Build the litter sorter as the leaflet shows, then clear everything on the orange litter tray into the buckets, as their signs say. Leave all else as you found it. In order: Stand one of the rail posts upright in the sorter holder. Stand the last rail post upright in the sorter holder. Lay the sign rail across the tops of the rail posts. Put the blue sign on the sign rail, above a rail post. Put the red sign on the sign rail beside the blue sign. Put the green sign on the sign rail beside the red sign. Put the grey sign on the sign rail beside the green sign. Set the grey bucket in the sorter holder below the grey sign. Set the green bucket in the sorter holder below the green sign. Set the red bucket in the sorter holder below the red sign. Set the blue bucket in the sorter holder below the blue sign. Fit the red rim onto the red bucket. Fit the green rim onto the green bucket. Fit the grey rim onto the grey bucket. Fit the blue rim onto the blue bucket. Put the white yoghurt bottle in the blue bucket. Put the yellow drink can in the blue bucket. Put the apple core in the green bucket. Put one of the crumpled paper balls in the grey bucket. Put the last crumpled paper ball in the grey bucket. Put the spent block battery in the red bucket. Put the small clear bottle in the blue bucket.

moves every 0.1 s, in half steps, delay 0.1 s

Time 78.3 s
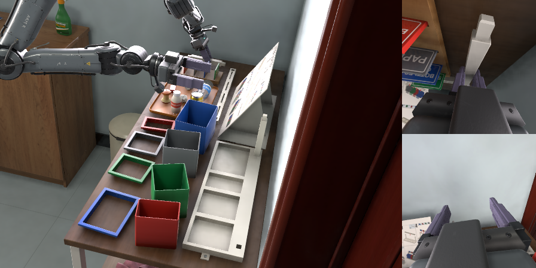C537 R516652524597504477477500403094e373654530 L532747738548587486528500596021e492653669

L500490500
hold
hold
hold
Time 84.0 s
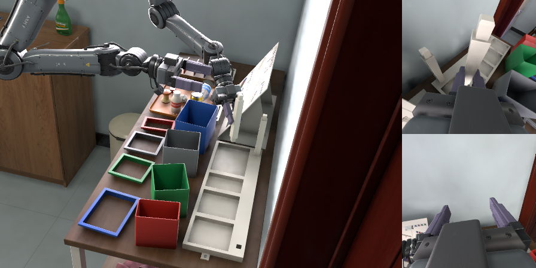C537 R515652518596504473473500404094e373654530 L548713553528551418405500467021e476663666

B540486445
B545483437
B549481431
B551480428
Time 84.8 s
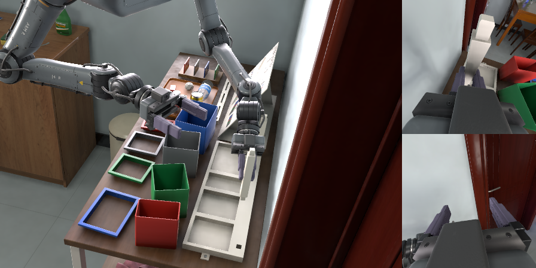C537 R505652458578504438438500422094e378654525 L549712478494550414400500507021e525663612

B536487449
B528490460
B519493473
B509497487
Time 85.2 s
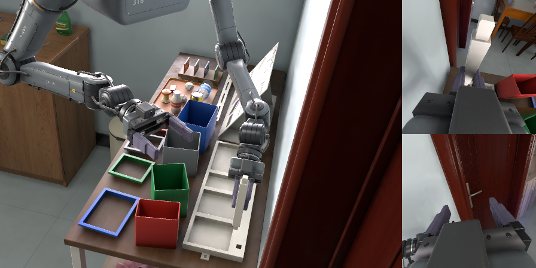C537 R496652440569504428428500431094e379654523 L542712454483550415402500520021e538663586

hold
hold
hold
hold
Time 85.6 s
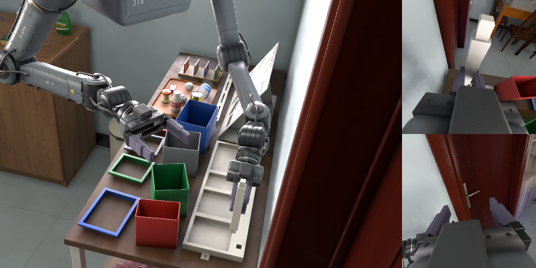C537 R494652438568504427426500432094e379654523 L540713451481551416403500522021e539663582

hold
hold
L506510501
L511524501
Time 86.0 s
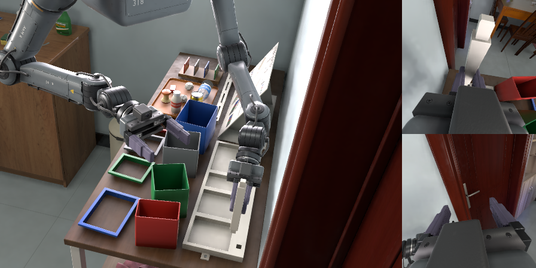C537 R494652438568504426426500432094e380654523 L541713450481550416403500522021e540663582

L518540503
L525554505
L522548505
L517534502
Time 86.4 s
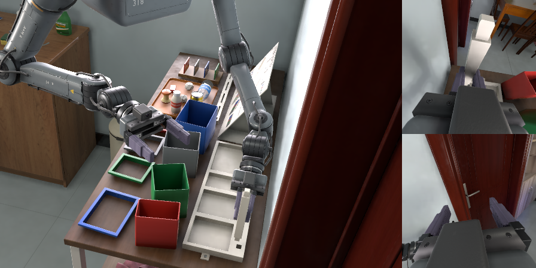C537 R494652438568504426426500432094e380654523 L545722451481550416403500522021e541662579

L510522502
L506512501
L503506500
hold
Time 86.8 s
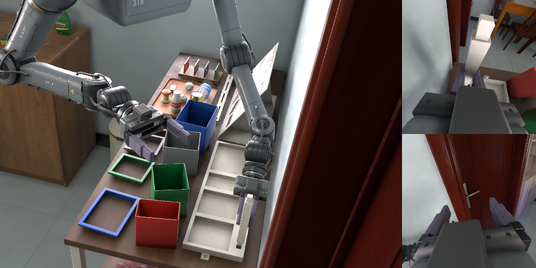C537 R494652438568504426426500432094e380654523 L547727451481550416403500522021e542662577

hold
L501506502
L501510502500502500500
L498508501
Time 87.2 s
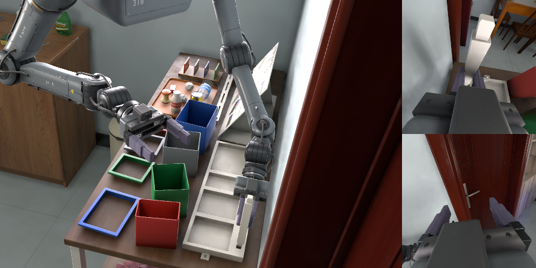C537 R494652438568504426426500432094e380654523 L547728451481551416403500523021e542661576

L499506498
L500512500
L500516500
L500516500
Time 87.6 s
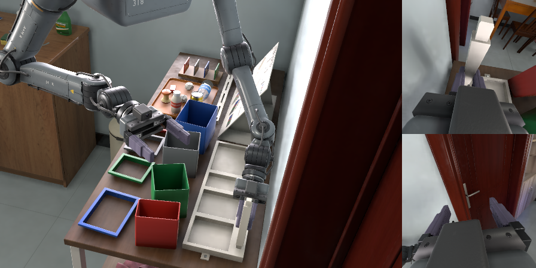C537 R494652438568504426426500432094e380654523 L547730451480550416403500523021e542661575

L500512500
L501508502
hold
hold
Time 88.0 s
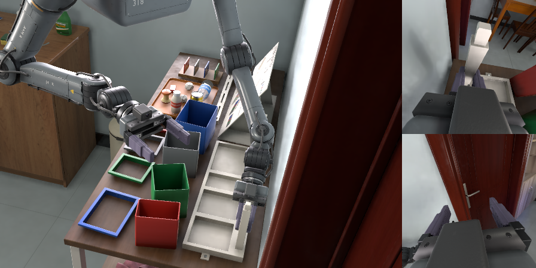C537 R494652438568504426426500432094e380654523 L547732452480550416403500523021e542661573

hold
L502504499
L502510499
L500512500
L500512500500500500500
